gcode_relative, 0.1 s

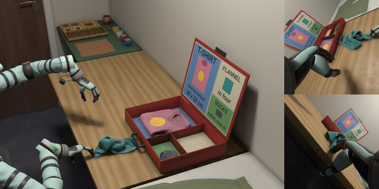R 524 -114 778, 37 0 -93, 92 14 37, 71, tips 12 -2 105, 17 81 105, 4 81 105. L 623 102 948, 0 0 -100, -82 57 0, 35, tips 13 -16 105, 18 -63 105, 4 -63 105. Base. Camera 291 -1420 1882, 32 80 -51, 92 -38 -2

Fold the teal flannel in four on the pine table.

T1 G91 G1 X0.0 Y-0.2 Z1.1 A0.0 B0.0 C0.0 S69.0
